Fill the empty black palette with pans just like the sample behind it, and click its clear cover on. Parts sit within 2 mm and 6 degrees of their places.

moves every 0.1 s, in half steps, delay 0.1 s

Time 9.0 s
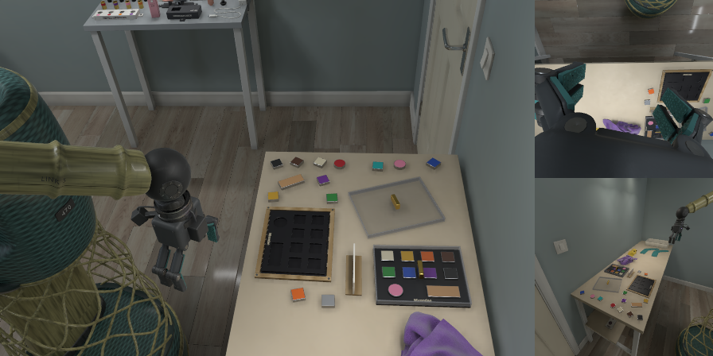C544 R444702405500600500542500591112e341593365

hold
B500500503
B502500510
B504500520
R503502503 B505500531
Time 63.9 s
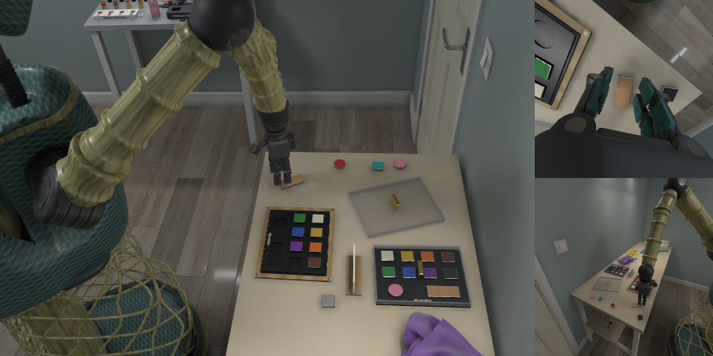C544 R482769537500600499479501598044e468611469

R486514602502482501500
R489516579502486500500
R493514553502490500500
R496508526
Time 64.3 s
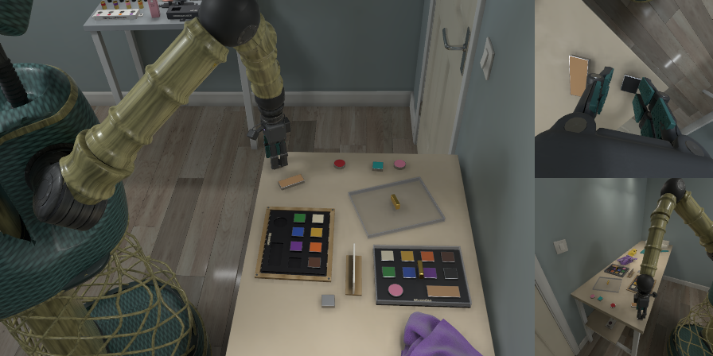C544 R479772556500600499468501595044e469618483

R500504506
hold
R500498500
R498500500
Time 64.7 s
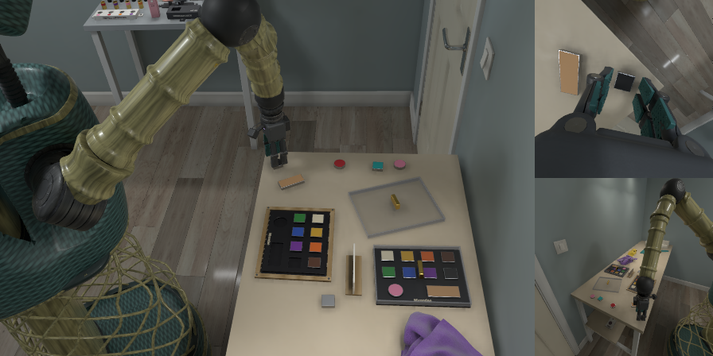C544 R479773558500600500467500594044e470619486

R500510500
R500522500500498500500e507514511
R500524500e507516511
R500518500e505512511
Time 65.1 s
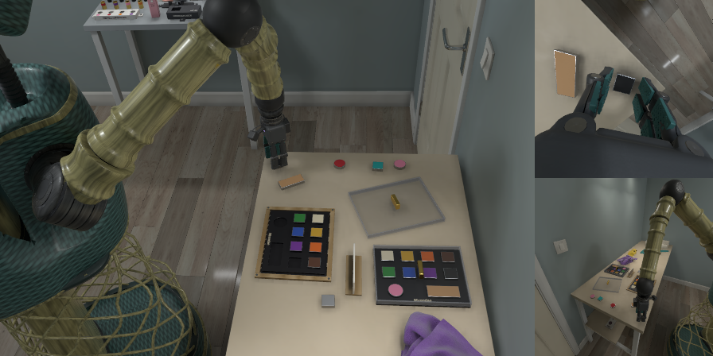C544 R479776558500600500466500594044e470621487

R500510500e502506508
Re501502504
hold
R500498500500500500483
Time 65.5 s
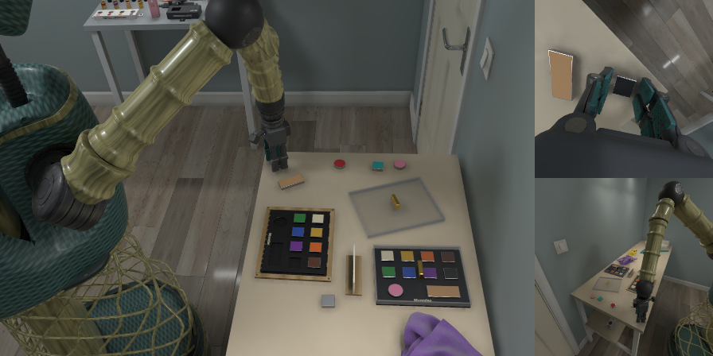C544 R479778558500600500466500594044e471622488

hold
R498500500
hold
hold
R500500500500500498495
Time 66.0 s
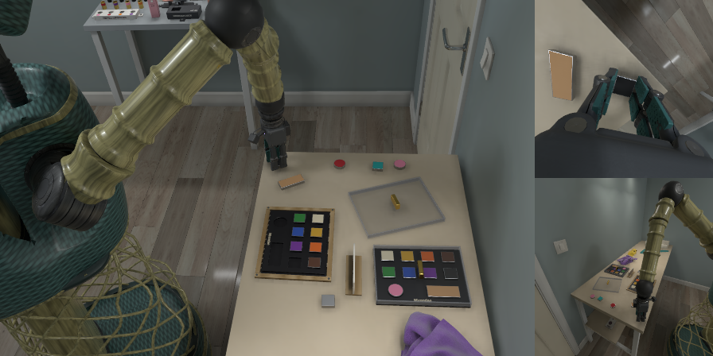C544 R479778558500600500466500594031e471622488

hold
hold
hold
hold
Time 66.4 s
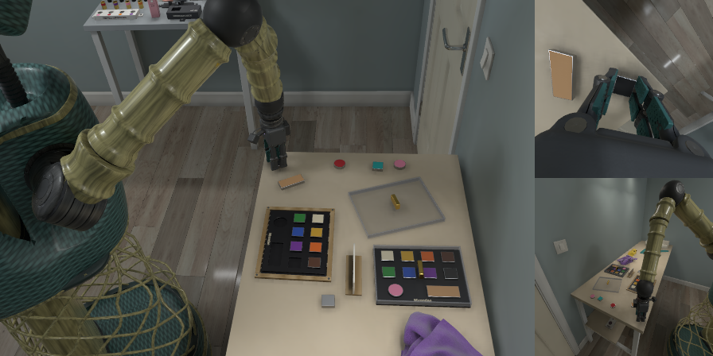C544 R479778558501600500466500594031e470622489

hold
R500502500
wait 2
R500488500
R501474496500502500500e498488476
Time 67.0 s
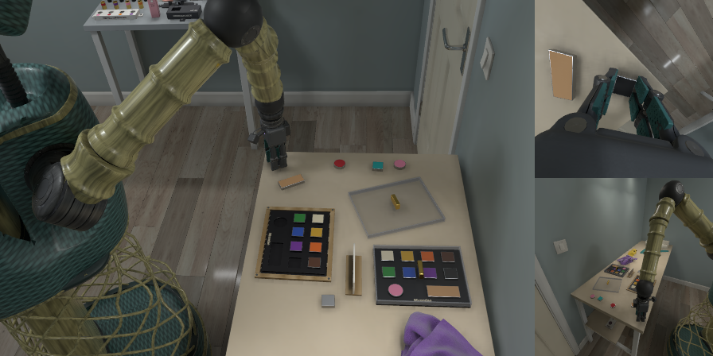C544 R479778558500600500466500594031e470622489

R501462473500504500500
R504460441500508500500
R509466413500512502500
R511476396500516502500e494466417
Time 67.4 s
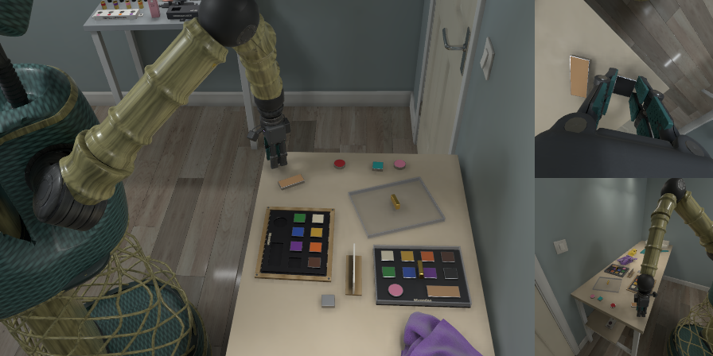C544 R480771552501600500469500595031e469616481

R513488387498516500500e494470419
R513494386498514500500e491474424
R511496386498514500500e490478426
R511498386498516500500e488480427
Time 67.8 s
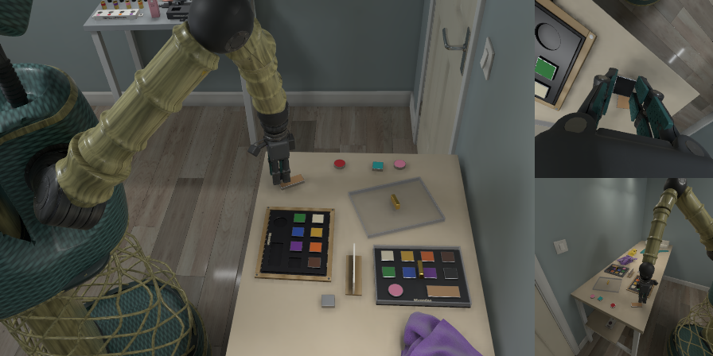C544 R483768529500600501480499598031e467610463

R513500386498516500500e486482427
R513500387498516499500e486486427
R513500387498516499500
R511500388498514500500
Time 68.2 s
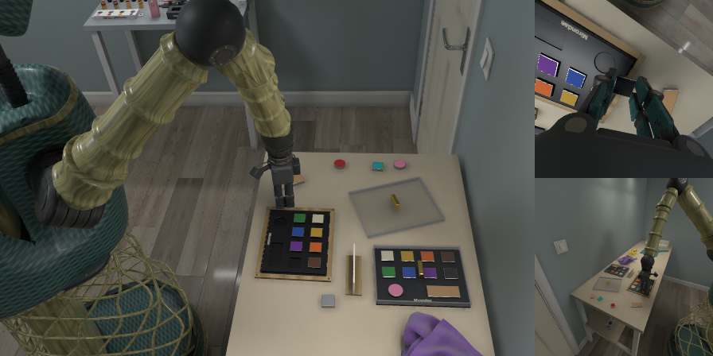C544 R486768504500600501492499600031e465606446

R513502387498514500500e483492422
R513504386498516500500e481496424
R513508387498516499500e483498430
R511514396498514499500
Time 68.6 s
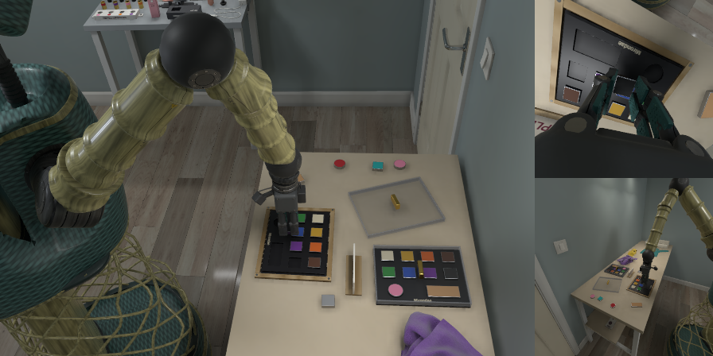C544 R488768479500600501503499600031e461605429

R508518418498512500500
R506516443498508500500
R505510472498504499500
hold
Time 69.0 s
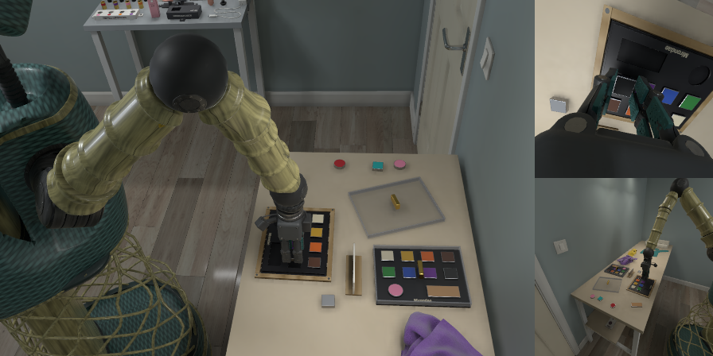C544 R490772461500600501512499599031e459606418

hold
R500498500
hold
hold
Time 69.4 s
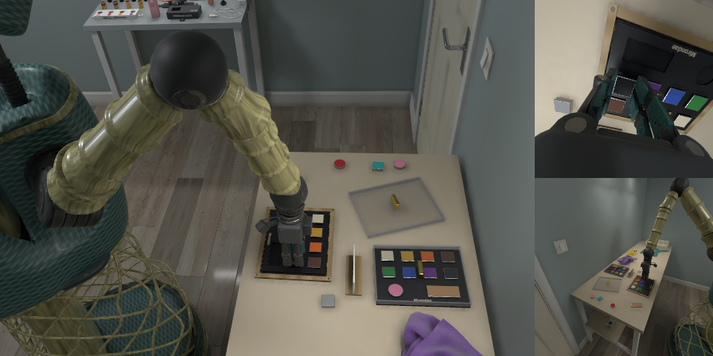C544 R491772460500600500512500599031e459606419

R500506502
R500514502
R500520500
R500520500500500500510e516514506
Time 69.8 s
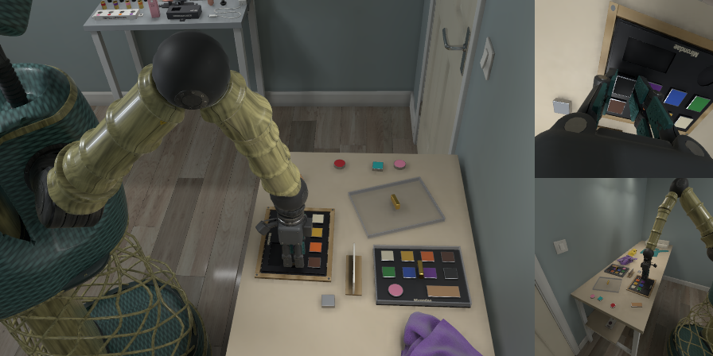C544 R491774460500600500512500599031e461607420

R500512500500500500505e510510500
Re502504500
hold
hold
